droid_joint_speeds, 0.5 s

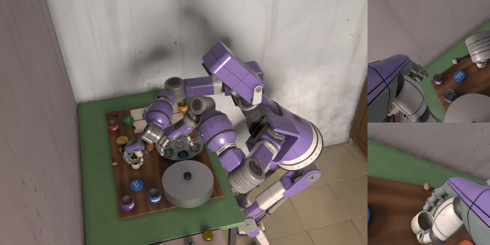R joints 120 15 -92 82 51 -91 97, 628 -31 42, 0 0 -100, 87 -49 0, 36, tips 15 20 125, 24 71 126, 6 70 126, -10 40 66. L joints 151 55 -76 122 89 -98 66, 452 168 296, 0 0 -100, -100 0 0, 96, tips 15 12 123, 21 -106 124, 4 -106 125, -13 -107 122. Torso joints 328. Base. Camera 572 1262 1396, -10 -74 -67, -98 18 -5

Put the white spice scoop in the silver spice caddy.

[0.00, 0.00, 0.00, 0.00, 0.00, 0.00, 0.00, 0.81, 0.004, 0.030, -0.008, -0.003, -0.010, -0.005, 0.000, -0.010, -0.007, 0.000, 0.000, -0.007, 0.00, 0.00, 0.00, 0.00, 0.00, 0.00, 0.00, 0.00, 0.000, 0.000, 0.000, 0.000, 0.000, 0.000, 0.000, 0.000, 0.000, 0.000, 0.000, 0.000, 0.000, 0.000, 0.000, 0.000]
